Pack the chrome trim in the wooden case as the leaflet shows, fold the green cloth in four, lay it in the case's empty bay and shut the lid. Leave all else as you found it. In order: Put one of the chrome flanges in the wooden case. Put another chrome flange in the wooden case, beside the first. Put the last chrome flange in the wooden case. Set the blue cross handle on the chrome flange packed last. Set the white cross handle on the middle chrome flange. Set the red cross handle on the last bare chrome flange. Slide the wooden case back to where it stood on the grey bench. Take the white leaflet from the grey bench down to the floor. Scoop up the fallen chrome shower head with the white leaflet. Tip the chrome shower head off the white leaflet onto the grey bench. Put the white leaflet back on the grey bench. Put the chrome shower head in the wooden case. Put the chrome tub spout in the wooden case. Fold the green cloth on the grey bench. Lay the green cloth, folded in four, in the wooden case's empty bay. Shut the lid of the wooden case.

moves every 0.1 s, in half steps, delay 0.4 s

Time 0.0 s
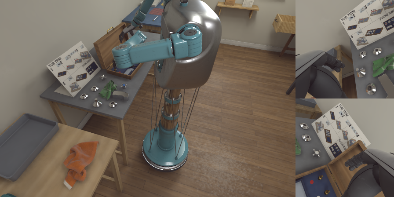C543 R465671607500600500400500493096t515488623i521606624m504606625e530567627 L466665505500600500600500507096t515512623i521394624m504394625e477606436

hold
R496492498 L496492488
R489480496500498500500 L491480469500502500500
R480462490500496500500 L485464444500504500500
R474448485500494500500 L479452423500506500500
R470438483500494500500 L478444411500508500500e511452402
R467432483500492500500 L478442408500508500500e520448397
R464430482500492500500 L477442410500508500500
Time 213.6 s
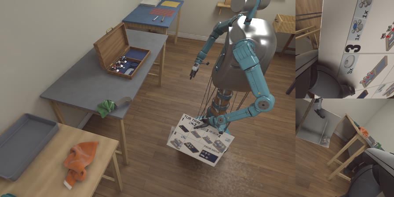C543 R615760601484597479441474424040t515509625i515584625m507544574e670665659 L597773463414548482492454412000t515464624i521453624m505452623e674678436

hold
hold
R497498502
R482494509502506503500 Lt504462481m501513492
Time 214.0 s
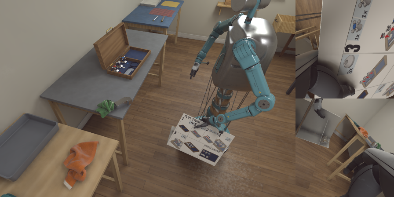C543 R615759601484597479441474424040t515509625i515584625m507544574e670664660 L597772463414549482492453412000t515464624i521453624m504452623e674677436

R457484520506514505500
R428470534512520506500
R406456548518528507500
R397442560520532507500e484478509 Lm502511493
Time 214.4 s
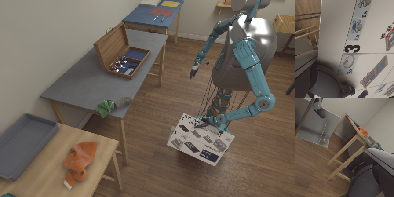C543 R613759602483597480440474424040t515509625i515584625m507544574e670664660 L597772463414549482492454412000t515464624i521453624m505452623e674677436

R399430566521534502500e484476509
R410418563519532496500e484474509
R428410554516526488500e486474511
R450404540511518482500e486472511
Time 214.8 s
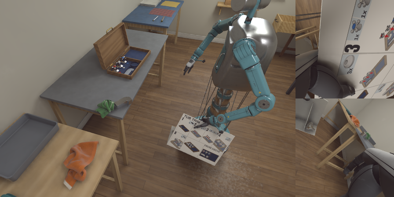C543 R595750612477597495428479434040t515509625i515584625m507544574e667661661 L597772463414549482492453412000t515464625i521453624m503452623e674677436

R474400522508508477500e486470511
R494398505502498473500e487468510
R511402492499488473500e489470508
R522408483496482475500e490474507
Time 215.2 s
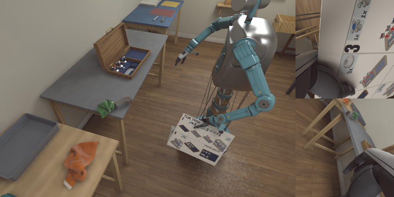C543 R579732624485598511415493447040t515509625i515584625m507544574e664655663 L597772463414549482492454412000t515464625i521453624m503452623e674677436

R528420481496480478500e495478506
R528434481495480484500e495482504
R524452485496484488500
R514472492498490494500
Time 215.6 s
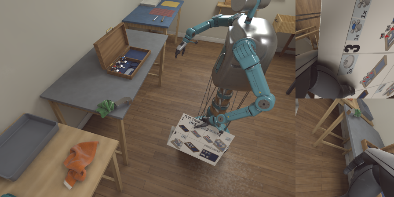C543 R581711623502599511419508442040t515509625i515584625m507544574e662649665 L597772463414549482492454412000t515464625i521453624m503452623e674677436

R506488498500496497500
hold
hold
hold
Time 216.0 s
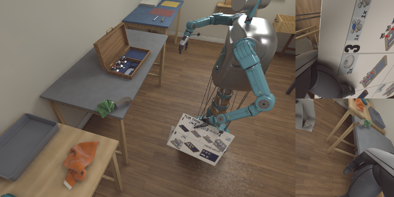C543 R586700620509599510428513432040t515509625i515584625m507544574e661646666 L597772463414549482492453412000t515464625i521453624m503452623e674677436

L492494503
L483488508
L473482511
L467478513
L459474516
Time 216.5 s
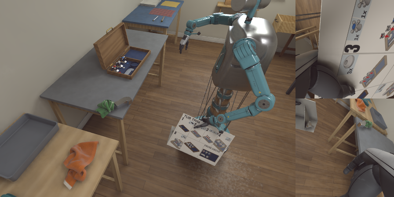C543 R587700620510599510428514432040t515509625i515584625m507544574e661645666 L597772463414549482492453412000t515464625i521453624m503452623e673677436

L453470518500498500500t503462480m502512492
L446464521
L441460525
L439458526
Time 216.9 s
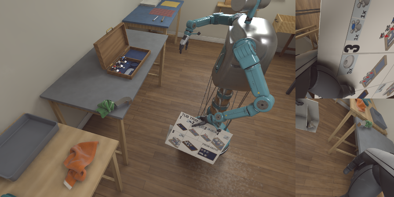C543 R586700620510599510428514432040t515509625i515584625m507544574e661645666 L591768465414549482492453412000t515464625i521453624m503452623e669677432

L441458527
R500500500 L445456529501498502500
L446454531
L449450531
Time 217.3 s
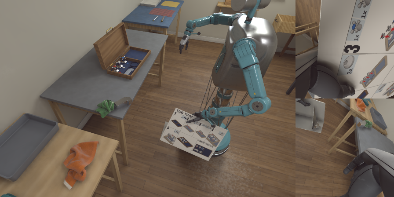C543 R587700620510599510428514432040t515509625i515584625m507544574e661645666 L579761470415549482492453412000t515464624i521453624m504452623e658676426

L451448532500498500500
L453448533
L454446535
L457444535498498501500
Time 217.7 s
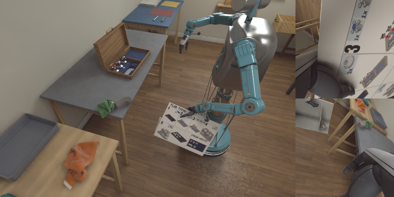C543 R586700620510599510428514432040t515509625i515584625m507544574e661645666 L567752476415549481494454411000t515464624i521453624m504452623e646675423

L459444536
L459444536
L461442535501498502500
L464440535e464508515
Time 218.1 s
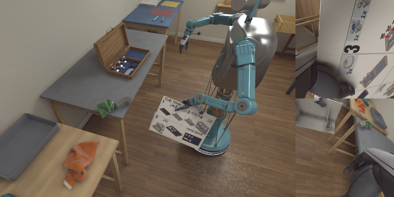C543 R586700620510599510428514432040t515509625i515584625m507544574e661645666 L557741483415549480495454412000t515464624i521453624m504452623e635674423

L467436535500498500500e463510518
L471436535500498500500e462508519
L473434533500496500500
L475434534
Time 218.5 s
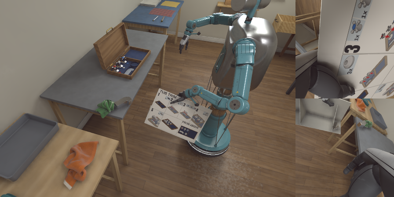C543 R586700620510599510428514432040t515509625i515584625m507544574e661645666 L549730490415548478496454411000t515464624i521453624m504452623e626675425

L475432534498498501500
L477432532500498503500
L477432532501496502500
L478434534500496500500
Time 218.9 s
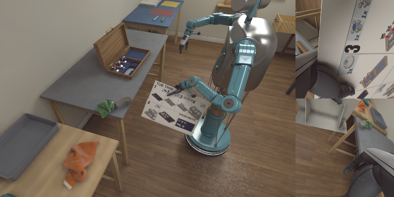C543 R586700620510599510428514432040t515509625i515584625m507544574e661646666 L543716497416549476498454411000t515464624i521453624m504452623e618676429

L478432534
L475434537500498500500
L473436538501496502500
L471442542
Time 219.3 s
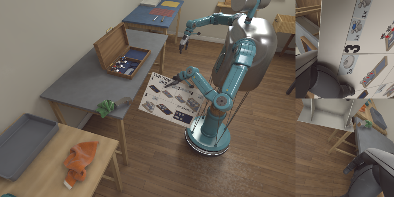C543 R586700620510599510428514432040t515509625i515584625m507544574e661646666 L538702504416549475500454411000t515464624i521453624m504452623e609678436

L468444544498496501500
L463448548
L463452551
L461458552501498502500
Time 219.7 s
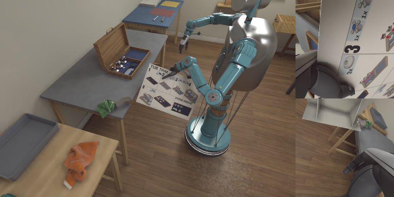C543 R586700620510599510428514432040t515509625i515584625m507544574e661646666 L532689512417549473502454411000t515464624i521453624m504452623e598677446

L461460552
L465464549
L468468544
L473472538500498500500
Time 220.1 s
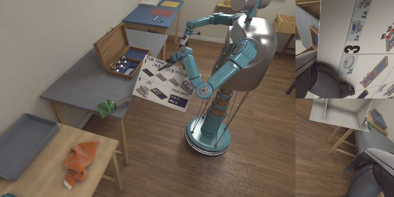C543 R586700620510599510428514432040t515509625i515584625m507544574e661646666 L525679522417548471503453412000t515464624i521453624m504452623e587675460

L476476531
L481480524
L486486518500500503500t503462481i496527483m501513492
L493490510
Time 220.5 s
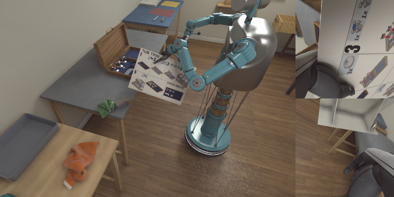C543 R586700620510599510428514432040t515509625i515584625m507544574e661646666 L517672532418548470505454411000t515464624i521453624m504452623e580670471

hold
hold
Lm500514491
hold
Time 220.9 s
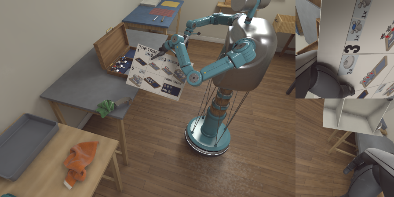C543 R586700620510599510428514432040t515509625i515584625m507544574e661646666 L513669536418548470506454412000t515464625i521453624m505452623e578667476

B504501500
B513502500
B525503500
B538505500
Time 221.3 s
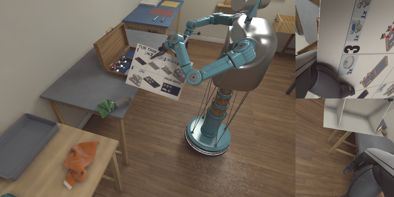C543 R586700620510599510428514432040t515509625i515584625m507544574e661646666 L513669537418548470506454412000t515464625i521453624m505452623e578667476

R496502501499500498500 B548507500
B555508500
B559508500
B560508500
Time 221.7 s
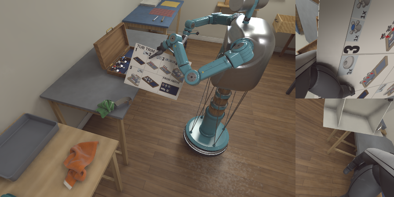C543 R579700621510599510428514432040t515509625i515584625m507544574e651646668 L506668538417548470506454411000t515464625i521453624m505452623e568667478

B557508500
B551507500
L504496499500500500500 B543506500
B532505500
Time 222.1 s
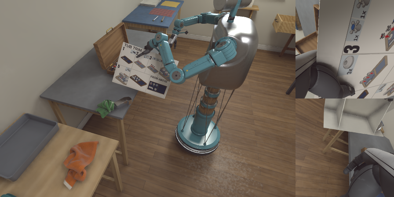C543 R554700626510599510428514432040t515509625i515584625m507544574e625646672 L481668542418548470506454411000t515464625i521453624m505452623e542667482

B519503500
hold
hold
hold
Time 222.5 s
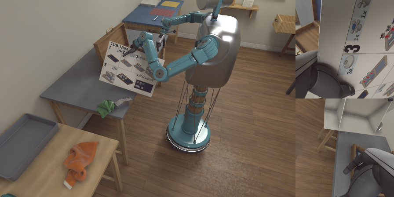C543 R532700629511599509428514432040t515509625i515584625m507544574e606646675 L459669546418548470506454411000t515464625i521453624m505452623e523667485

hold
hold
hold
hold
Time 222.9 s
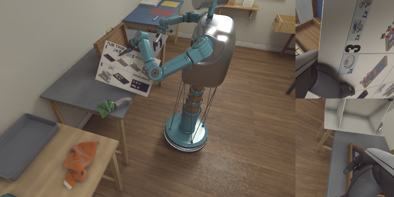C543 R530700630510599509428514432040t515509625i515584625m507544574e604646676 L457668546418548470506454411000t515464625i521453624m505452623e521667486

hold
hold
L500506500
L500514500
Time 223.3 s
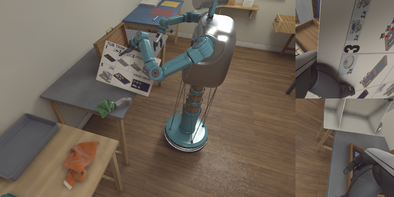C543 R530700630510599509428514432040t515509625i515584625m507544574e604646676 L456669546418548470506454411000t515464625i521453624m505452623e521667486

L502524499
L502530499
L500536500
L500536500
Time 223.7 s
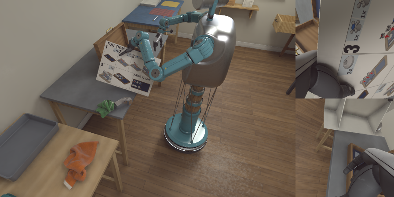C543 R530700630510599509428514432040t515509625i515584625m507544574e604646676 L456669546418548470506454411000t515464625i521453624m505452623e522668485

L497538500t504462481
L494536499
L490530500499500496500
L487520502498500491500
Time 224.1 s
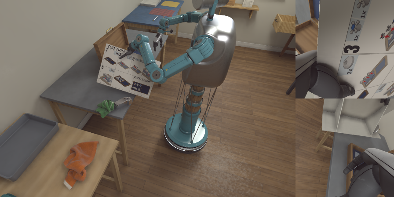C543 R530700630510599509428514432040t515509625i515584625m507544574e604646676 L456677546418548470506454411000t515464625i521453624m505452623e524671484

L482514503500500490500
L481512504500502490500
L480512503498500491500
L480514503498500491500
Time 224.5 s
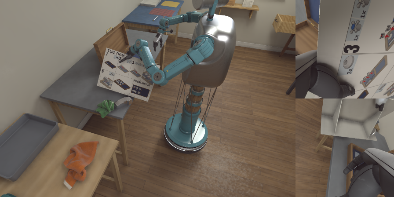C543 R530700630510599509428514432040t515509625i515584625m507544574e604646676 L454684546419550469505453412000t515464625i521453624m505453623e525672484

L482512503498500491500
L484512505498500491500
L484510505498500491500
L482510503498500491500
